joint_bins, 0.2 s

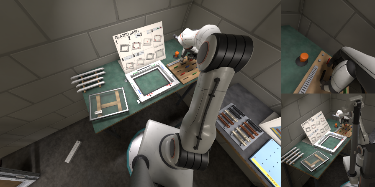R joints -10 35 86 -59 48 70, 779 26 65, 2 -1 -100, 75 -67 2, 37, tips 21 26 176, 22 107 178, 9 62 105, -14 57 94, -30 55 84. Torso joints 470. Base. Camera 5 178 698, 46 15 -88, 32 -95 0

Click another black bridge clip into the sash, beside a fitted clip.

128 128 128 127 129 128 70 128 128 128 128 128 128 128 128 128 128 128 128 128 128 128 128 128 128 128
